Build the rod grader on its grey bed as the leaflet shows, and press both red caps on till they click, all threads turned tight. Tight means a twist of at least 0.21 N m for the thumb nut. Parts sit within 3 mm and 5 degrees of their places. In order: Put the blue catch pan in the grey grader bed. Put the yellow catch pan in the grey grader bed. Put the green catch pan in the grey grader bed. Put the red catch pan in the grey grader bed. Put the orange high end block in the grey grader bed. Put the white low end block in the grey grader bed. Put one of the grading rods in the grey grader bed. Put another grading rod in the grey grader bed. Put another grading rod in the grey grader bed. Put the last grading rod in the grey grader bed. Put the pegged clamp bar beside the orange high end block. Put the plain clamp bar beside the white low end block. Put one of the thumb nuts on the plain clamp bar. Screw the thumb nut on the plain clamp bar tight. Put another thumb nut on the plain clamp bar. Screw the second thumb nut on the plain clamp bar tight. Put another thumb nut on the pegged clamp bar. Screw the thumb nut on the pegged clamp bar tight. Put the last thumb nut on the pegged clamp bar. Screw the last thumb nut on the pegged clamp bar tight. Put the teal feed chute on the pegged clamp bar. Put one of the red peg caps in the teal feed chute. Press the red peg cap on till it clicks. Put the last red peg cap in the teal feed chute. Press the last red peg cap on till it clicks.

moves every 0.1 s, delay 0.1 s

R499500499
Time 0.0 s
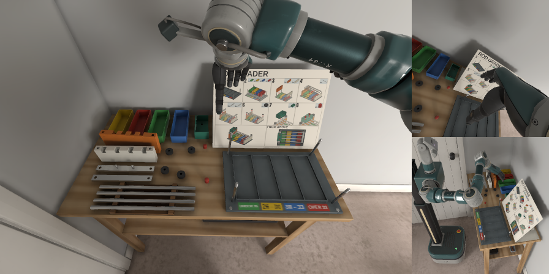C547 R510568352500600500520500598096t515488623i521606624m504606625r487607622l472604602e582537300 E512547

B501504503
B505516511
B509531521
B512544531
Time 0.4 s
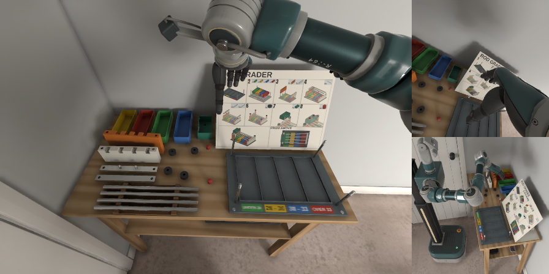C547 R509568353499600500521500598096t515488623i521606624m504606625r487607622l472604602e582537299 E512547

B514552537
R498499499 B515556539
B514553537
B512546532
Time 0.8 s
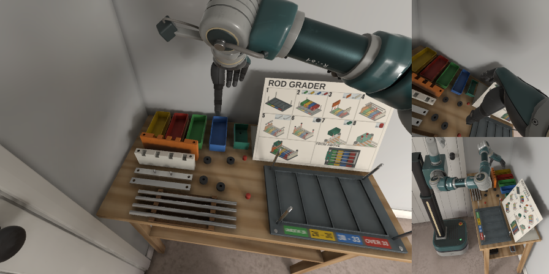C548 R509568352500600500520500598096t515488623i521606624m504606625r487607622l472604602e585537297 E512547

B509534524
B505520514
hold
hold
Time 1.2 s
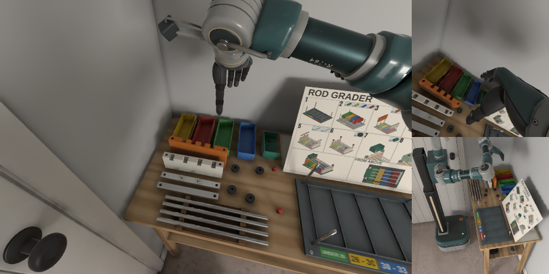C548 R510568352500600500520500598096t515488623i521606624m504606625r487607622l472604602e584537298 E512547

hold
hold
hold
hold
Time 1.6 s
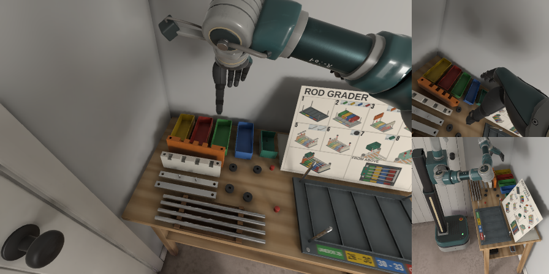C547 R510568352499600500521500598096t515488623i521606624m504606625r487607622l472604602e582537300 E512547

hold
hold
hold
E486503
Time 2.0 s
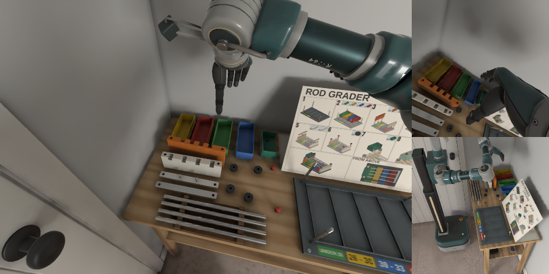C547 R510568352499600500520500598096t515488623i521606624m504606625r487607622l472604602e582537300 E512547

E459510
E425519
E396527
E380531
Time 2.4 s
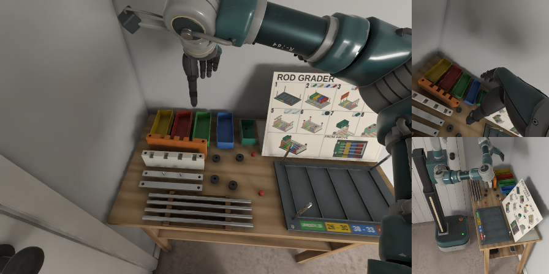C551 R480567352499600500495500600096t515488623i521606624m504606625r487607622l472604602e563536319 E497551

E381531
E399526
E432518
hold
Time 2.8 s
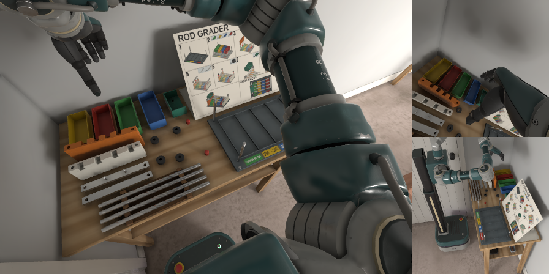C558 R434566334499600500454500589096t515488623i521606624m504606625r487607622l472604602e523535339 E473557

hold
hold
hold
hold
hold
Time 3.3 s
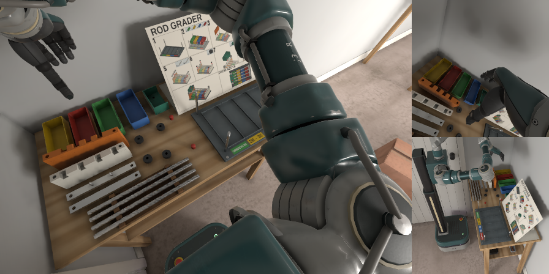C559 R426565329500600500447500585096t515488623i521606624m504606625r487607622l472604602e514535341 E468559

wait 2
Ri501500500r500487501l500497502
Ri502500500m501500500r500460494l502476507
Rm502500500r502439468l506444494
Ri502500500m502500500r503448451l507439465
Rr502475452l504461454
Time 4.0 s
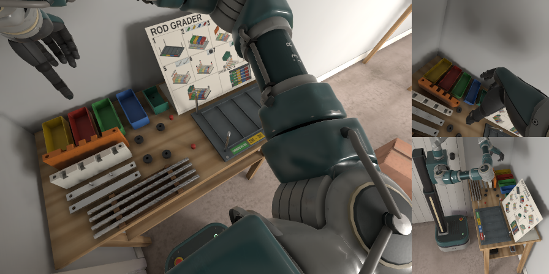C559 R426565329500600500447500585096t515488623i523605624m506606625r489545593l477549597e514535341 E468559

Rr501495473l502489464
Rl500500488
Rt500501500i500497501m500499500l501501494
R499499498500501500500t500506501i500490501m500493500
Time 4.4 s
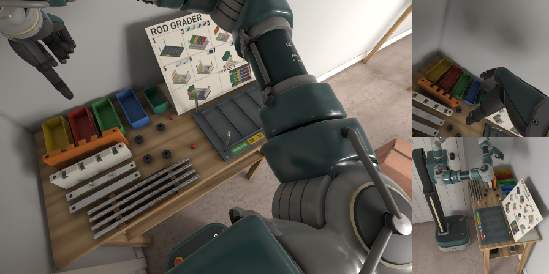C559 R426565329500600500447500585096t515488623i524605624m506606625r490540567l478538563e514535341 E468559

R499499498500504500500t500511501i500486501m500488500
R500499499501508501500t500515501i500488500m500488500
R500499501502511502500t500513501i500490500m500488500
R501501503502514502500t500512500i500489500m500488500e495494497
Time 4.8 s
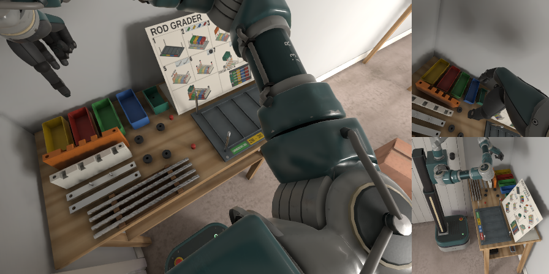C559 R426565329498600501457498590073t515503625i524589626m506593625r490540566l479539559e513533340 E468559

R502505505502517502500t500513500i500489500m500488500e497488496
R502511507502518502500t500511500i500489500m500488500e496487495
R502515510502518502500t500511500i500488500m500488500e496489495
R502521514503518502500t500509500i500488500m500488500e495490495
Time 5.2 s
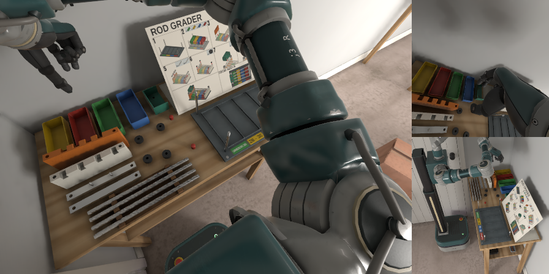C559 R427569332496600504478495597048t515515625i524577626m506579625r490540566l479539559e511530339 E468559

R503525516503517502500t500509500i500487500m500488500e496494497
R503528517503517502500t500510500i500494500m500488500e493503499
R504530519503518501500t500511500i500494500m500495500e491508500
R504532519503518501500t500505500m500495500e489505498
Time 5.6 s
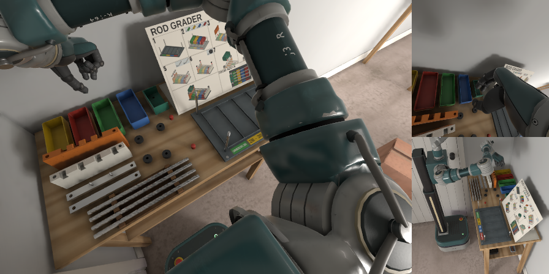C559 R428582342495599510508491599021t515528625i524564626m506564626r490540566l479539559e508528337 E468559

R504531519503517501500t500505500e490507499
R504530520503517501500t500504499i499496499m500496499r500500499
R504530521503517501500t500502500i500499500m500499500
R504531521503517500500
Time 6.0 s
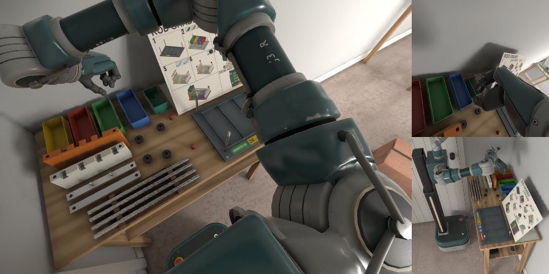C559 R430594350496599514530488594013t515533624i523560625m506561625r490540566l479539559e504532337 E468559

R504530521504517500500
R503529520504517500500
R503529520503517500500
R503529520503517500500
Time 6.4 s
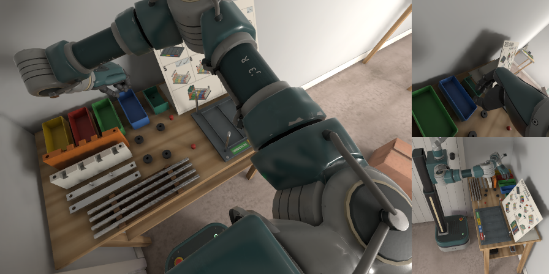C559 R432607360500598519554484583013t515533625i524561626m506561626r490540566l479539559e499541337 E468559

R504528520504517500500
R503527518504517500500
R502526516503517499500
R501522511503514499500
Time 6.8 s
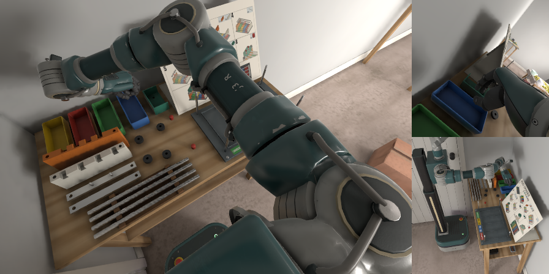C559 R433619369506597523573480565013t515533625i524561626m506561626r490540566l479539559e492551334 E468559

R501517507503511499500
R501512503502507500500
R500508500501504500500
R500504499
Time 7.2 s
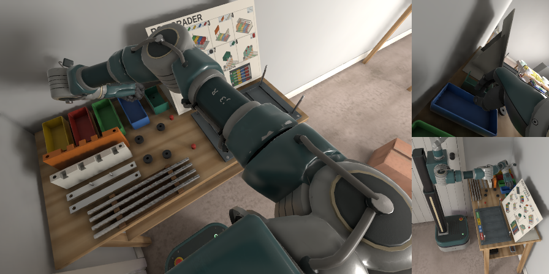C559 R434627372511596524582477553013t515533625i524561626m506561626r490540566l479539559e485560330 E468559

hold
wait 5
R500499498
hold
R500499498
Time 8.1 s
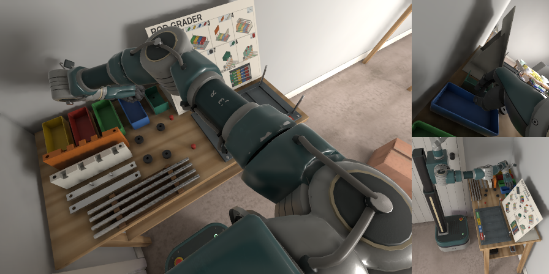C559 R434627372511596525582477553013t515533625i524561626m506561626r490540566l479539559e484560330 E468559

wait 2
R501503500
R502507501
R501513501
R500517501500500501500
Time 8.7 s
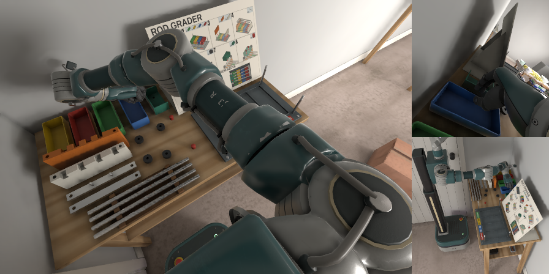C559 R434629373511596524582477553013t515533625i524561626m506561626r490540566l479539559e484561330 E468559

R500516499
R500510499
R500505499
hold
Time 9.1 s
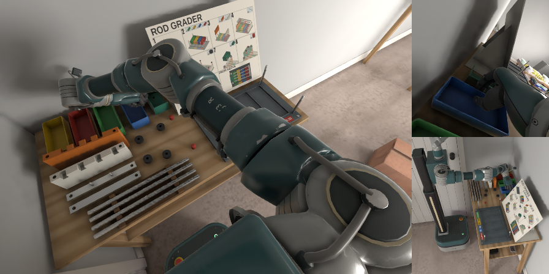C559 R434635373510596524582478553013t515533625i524561626m506561626r490540566l479539559e484565328 E468559

hold
Rt500504500i500496500m500497500
R500499498t500506500i500494500m500495500
Rt500506500i500493500m500494500
Rt500506500i500493500m500494500
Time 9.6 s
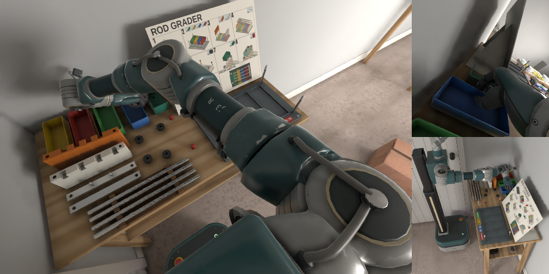C559 R434636373510596524582478553008t515535625i524558626m506559626r490540566l479539559e484565328 E468559

Rt500506499m500494499
Rt500507498i499495498m500497499
Rt502518492i497490495m500493495r500500498l500500498
Rt504529485i496485492m499488492r500500497
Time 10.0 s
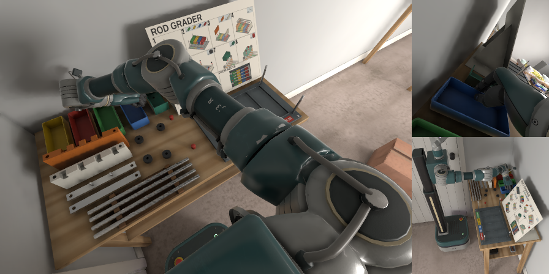C559 R434636373510596524582478553000t515539625i525554627m506554626r490540566l479539559e483565328 E468559

Rt504531484i495484492m499487492l501500497
R500498499i495483492m499486492r500500497
R500493499r500500497l501501497
R501485499i501482492
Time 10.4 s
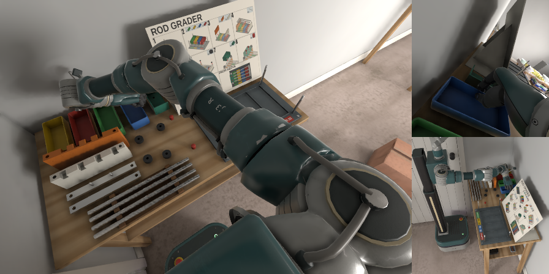C559 R434636373510596524582478553000t514541624i518554625m506553624r490540563l479539556e484565328 E468559

R503472497i503480491m504490495r500500497l500500498
R506461496t503530485m503492496l500500498
R513454492i495484493m502491495r500501497l500500498
R521453488e525465514
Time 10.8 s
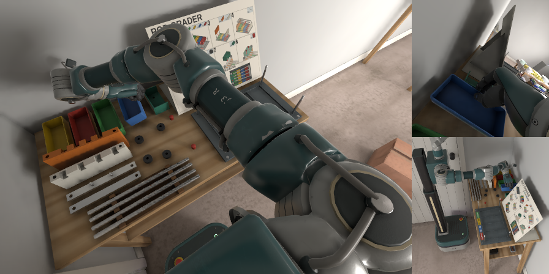C559 R436625372510596525582478553000t517540624i522553626m506551624r490540559l479540554e487558331 E468559

R529458484t501530484i499482491l500501499e527456511
R537466481t500529485i503479490r500501499l500501499e530453508
R542474479499501499500e532456505
R546480477t498530485i497483493m501489494l500501499e532458501
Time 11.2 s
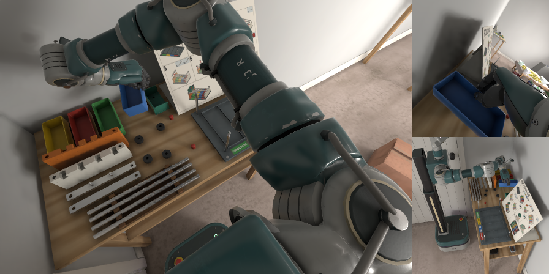C559 R447607366509596525582478553000t518541624i523553626m504552624r490541557l478541552e500539337 E468559

R548486476r499501499e535467501
R549490476e536472500
R550493478t498531484i493491496m496486493r499501499e536475498
R550493481e539481499
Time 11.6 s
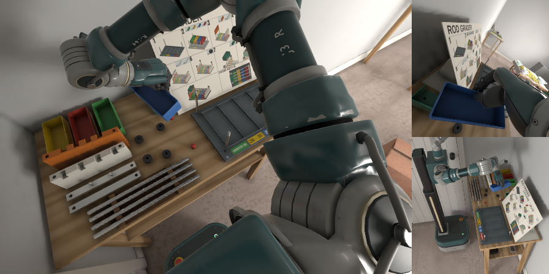C559 R470600356510596525582478553000t517540625i527550625m509554625r490542556l478542551e519521337 E468559

R552494485e545489500
R553495490i496486494r500501500e550495500
R553497497i496484493m503489494e553498498
R552498504500501500500e555501495
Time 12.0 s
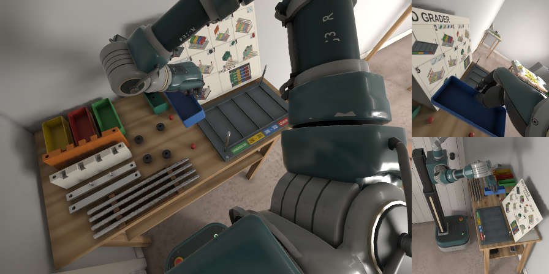C559 R493598351510596525582478553000t515540624i525552626m501552624r490543556l478542551e540517336 E468559

R550500512e559510494
R548501519e559517491
R547504523500501499500e556518488
R545507523e555524486
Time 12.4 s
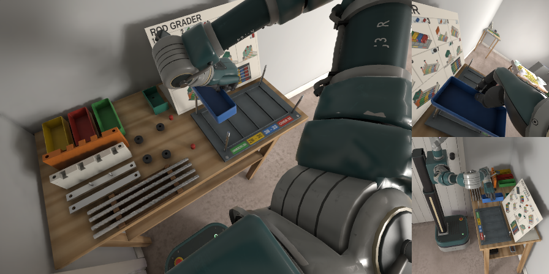C559 R512598357510596524583478552000t514540624i523552626m502552624r490543556l478542551e559521334 E468559

R544511522500500500500t500531484i497484492m504488493e555539484
R544516521e554549481
R544522518e547550478
R542526515i494491496m496488494e539545476
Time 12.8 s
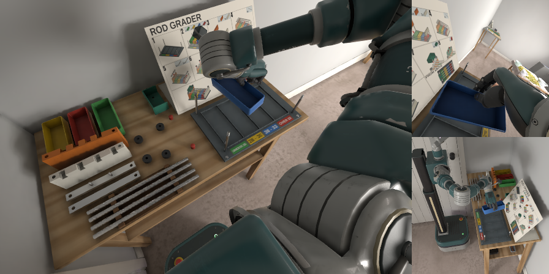C559 R534604368510597523583479552000t515540624i527548624m509554625r490543556l478542551e587541324 E468559

R537528512e530537477
R530528509t502532484m496486493e523527481
R519522505i495489495m498485492e513517489
R508515502e506507495
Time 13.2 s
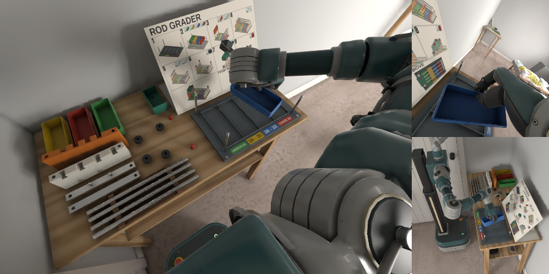C559 R548615373510597523583479552000t513541624i525550625m506555626r490543556l478542551e595552318 E468559

R502507500e501504499
Rt504531484i495487493m503485491
hold
hold
